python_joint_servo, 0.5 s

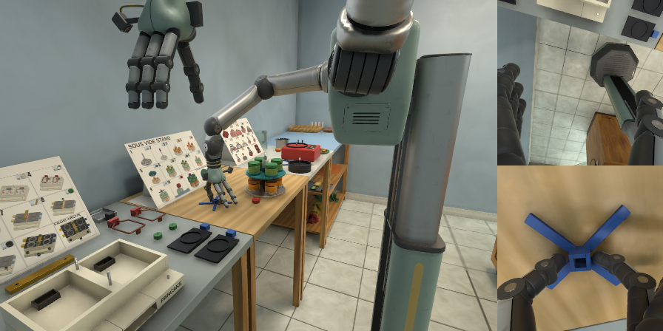R joints 87 19 -122 74 -57 5 -6, 584 -147 19, 1 1 -100, -90 44 -1, 31, tips 0 -26 144, 23 102 129, 0 22 147, -23 101 131. L joints 8 137 6 119 -76 47 -145, 367 425 460, 0 0 -100, 0 -100 0, 126, tips 0 76 145, 23 -74 147, 0 -74 147, -23 -74 147. Torso joints 859. Base. Camera 116 821 466, 30 -92 -27, -95 -30 -2
right.servo_j([1.514, 0.326, -2.125, 1.288, -0.991, 0.093, -0.103])
right.gripper.move(0.031)
right.move_thumb(0.000, -0.026, 0.144)
right.move_index(0.023, 0.102, 0.129)
right.move_middle(0.000, 0.022, 0.147)
right.move_ring(-0.023, 0.101, 0.131)
left.servo_j([0.140, 2.389, 0.106, 2.077, -1.321, 0.825, -2.539])
left.gripper.move(0.126)
left.move_thumb(0.000, 0.076, 0.145)
left.move_index(0.023, -0.074, 0.147)
left.move_middle(0.000, -0.074, 0.147)
left.move_ring(-0.023, -0.074, 0.147)
torso.move(0.859)
base.move(0.000, 0.000, 0.000)

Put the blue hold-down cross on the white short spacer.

right.gripper.move(0.005)
right.move_thumb(0.000, -0.020, 0.145)
right.move_index(0.023, 0.103, 0.129)
right.move_middle(0.000, 0.013, 0.146)
right.move_ring(-0.023, 0.103, 0.129)
